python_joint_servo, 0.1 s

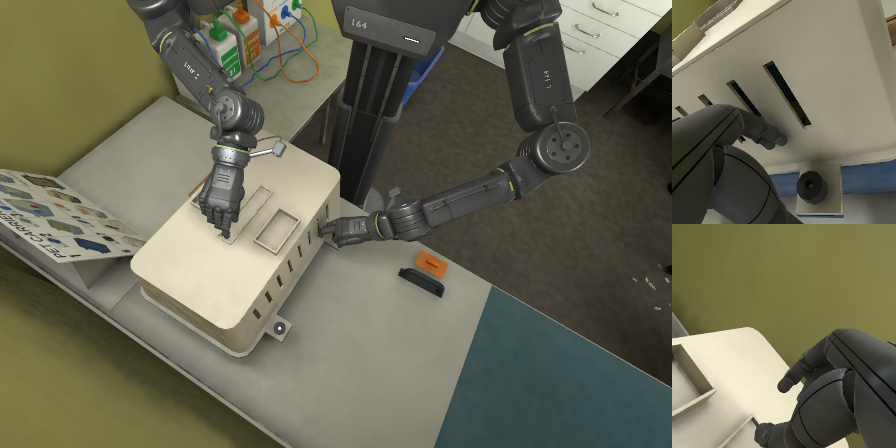R joints 60 50 -75 109 21 -58 66, 594 -170 328, 31 3 -95, 95 10 31, 18, tips 12 18 105, 12 61 105, 6 37 62, -8 34 55, -18 33 50. L joints 64 35 -97 88 100 -33 -35, 471 37 181, -11 -12 -99, -27 96 -9, 81, tips 12 10 103, 19 -84 105, 5 -91 105, -9 -34 55, -18 -33 50. Torso joints 926. Base. Camera 823 26 903, -46 -1 -89, -27 96 12
right.servo_j([1.051, 0.878, -1.301, 1.910, 0.365, -1.010, 1.155])
right.gripper.move(0.018)
right.move_thumb(0.012, 0.018, 0.105)
right.move_index(0.012, 0.061, 0.105)
right.move_middle(0.006, 0.037, 0.062)
right.move_ring(-0.008, 0.034, 0.055)
right.move_little(-0.018, 0.033, 0.050)
left.servo_j([1.114, 0.619, -1.687, 1.538, 1.746, -0.571, -0.616])
left.gripper.move(0.081)
left.move_thumb(0.012, 0.010, 0.103)
left.move_index(0.019, -0.084, 0.105)
left.move_middle(0.005, -0.091, 0.105)
left.move_ring(-0.009, -0.034, 0.055)
left.move_little(-0.018, -0.033, 0.050)
torso.move(0.926)
base.move(0.000, 0.000, 0.000)

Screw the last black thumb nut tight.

right.servo_j([1.050, 0.881, -1.301, 1.912, 0.365, -1.008, 1.156])
right.move_thumb(0.012, 0.017, 0.105)
left.servo_j([1.129, 0.623, -1.688, 1.562, 1.739, -0.577, -0.594])
left.gripper.move(0.072)
left.move_thumb(0.012, -0.002, 0.104)
left.move_index(0.021, -0.079, 0.105)
left.move_middle(0.005, -0.082, 0.105)
left.move_ring(-0.009, -0.034, 0.056)
left.move_little(-0.017, -0.033, 0.050)
